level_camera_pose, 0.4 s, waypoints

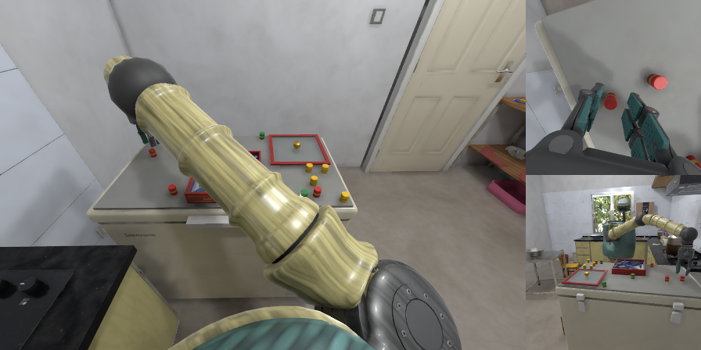R -494 447 778, 0 100 0, 86 0 -51, 42. Base. Head -43 40. Camera 1386, 0 64 77, 100 0 0
R377612445500600500586500449042 B500500500 E500500

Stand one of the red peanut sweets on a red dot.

R377621445500600500586500449042
